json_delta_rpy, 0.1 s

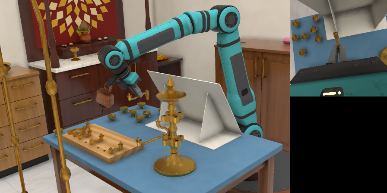R 610 34 199, -53 -21 -82, -42 90 4, 8. Base. Camera 1002 1486 642, -27 -92 -29, -95 30 -7

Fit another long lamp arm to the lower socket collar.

{"arm": {"position": {"x": -0.6, "y": 0.7, "z": -0.1}, "rotation": {"roll": 0.0, "pitch": 0.1, "yaw": 0.4}, "grip": 0.00}}
